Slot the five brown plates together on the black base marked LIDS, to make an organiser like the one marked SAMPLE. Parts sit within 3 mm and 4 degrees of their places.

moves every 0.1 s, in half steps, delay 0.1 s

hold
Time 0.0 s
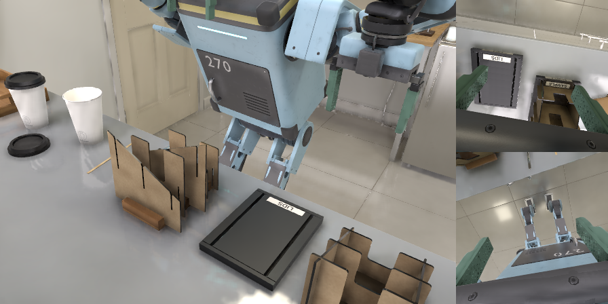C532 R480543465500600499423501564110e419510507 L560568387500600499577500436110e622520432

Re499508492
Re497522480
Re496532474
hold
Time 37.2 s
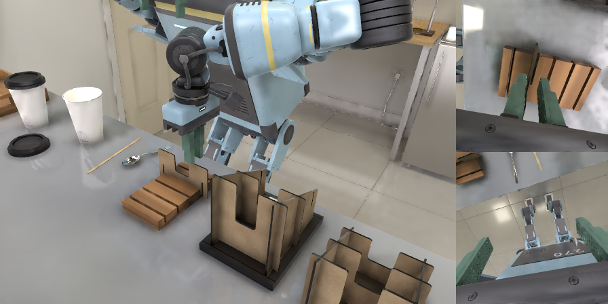C532 R464543467500600499423501564110e402514505 L486601403500600500442499418017e561529401

hold
hold
L498514498
L498530498500498500500
L500540498
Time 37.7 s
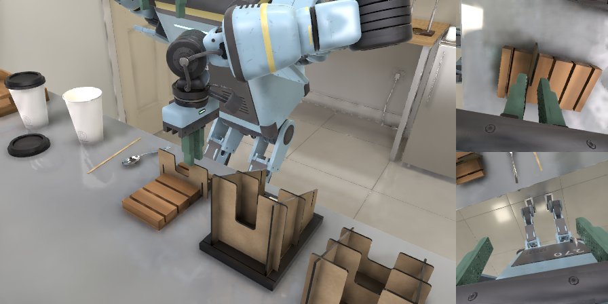C532 R464543467500600499423501564110e402514505 L486603403499600500442499418017e561530400

L500542500
L500534500
L500522502
L500510500
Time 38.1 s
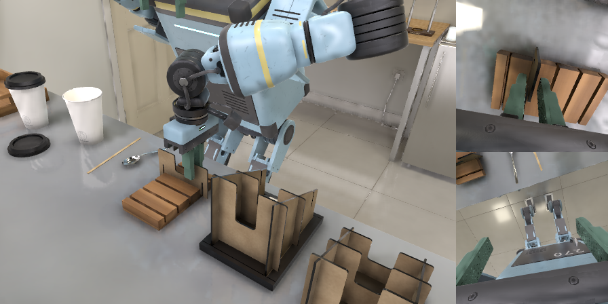C532 R464543467500600499423501564110e402514505 L486611403500600500443500418017e559532399

hold
hold
L500498500500500500484
hold
hold
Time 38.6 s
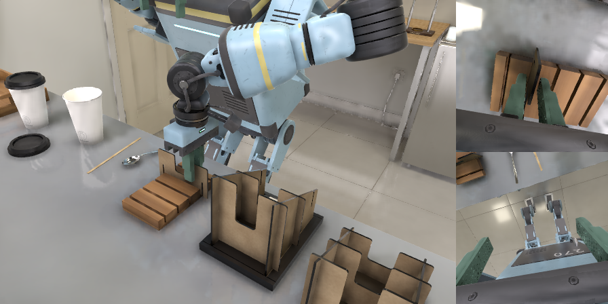C532 R464543467500600499423501564110e402514505 L486612403500600500443499418011e559533399

hold
hold
hold
L500482500
L502458500e509494505
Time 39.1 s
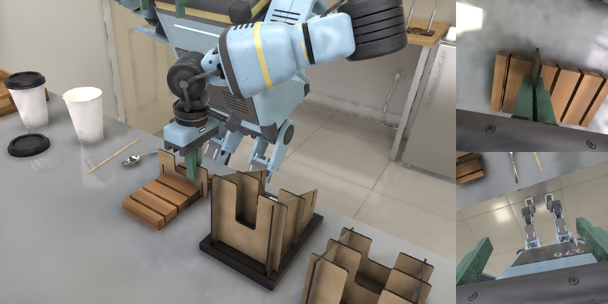C532 R464543467500600499423501564110e402514505 L486611403500600500443500418002e559533399

L510430498
L522412499
L546414495
L567428491
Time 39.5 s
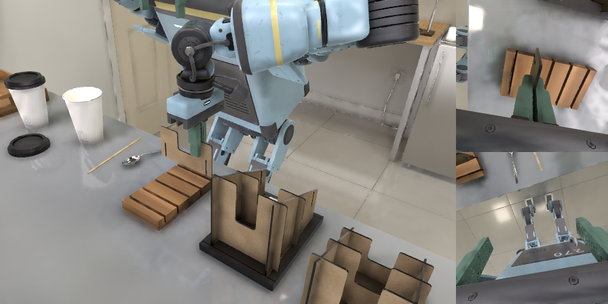C532 R464543467500600499423501564110e402514505 L489595402499600499443499418002e564529401

L585446485
L594460479
L599476474
L598488468
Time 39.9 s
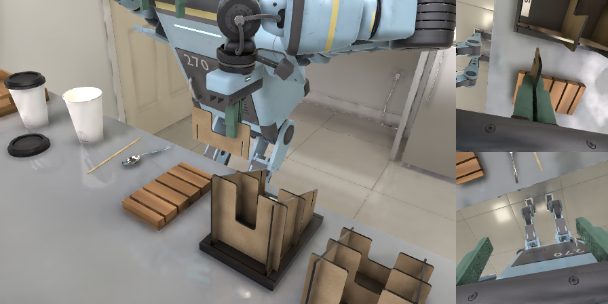C532 R464543467500600499423501564110e402514505 L508584399499600500443499418002e583532407

L596496456
L591504447500502498500
L582514445
L569518451
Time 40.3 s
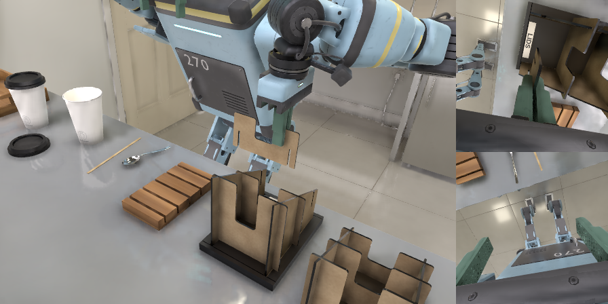C532 R464543467500600499423501564110e402514505 L529584389499600500443500418002e599545414

L547520466
L525518482
L511512490
hold
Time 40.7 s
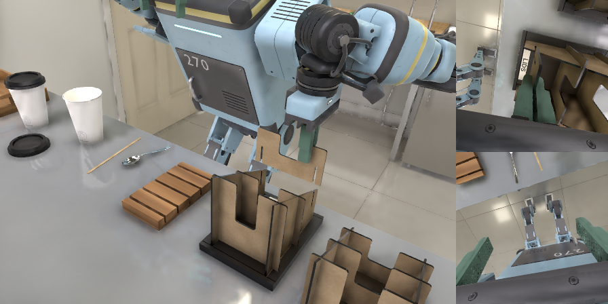C532 R464543467500600499423501564110e402514505 L538587384500600500443500418002e604553417

hold
hold
L500506500
L500516500500498500500
L500522500
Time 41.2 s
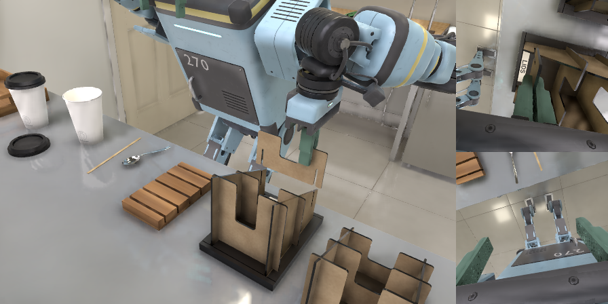C532 R464543467500600499423501564110e402514505 L538589383500600500443500418002e604554417

L500524498
L500526500
L500528500
L500528500
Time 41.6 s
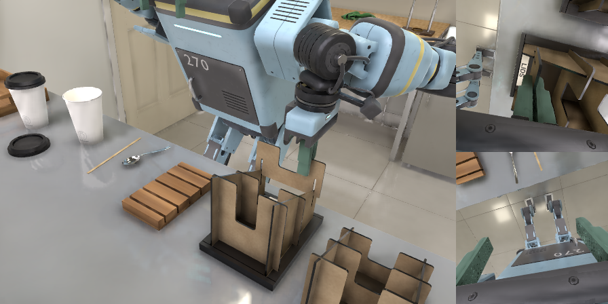C532 R464543467500600499423501564110e402514505 L538594383500600500443500418002e605556417

L500526500
L500524500
L500524500
L500526500
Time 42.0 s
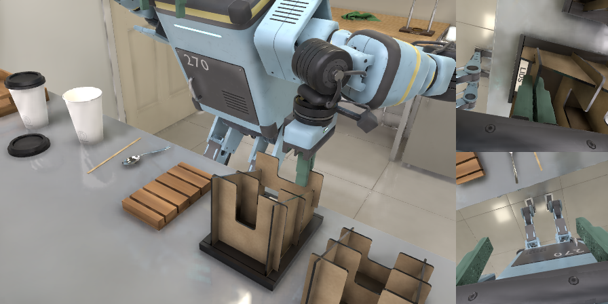C532 R464543467500600499423501564110e402514505 L538600383500600500443500418002e605557418

L500528500
L500530500
L500530500
L500524500
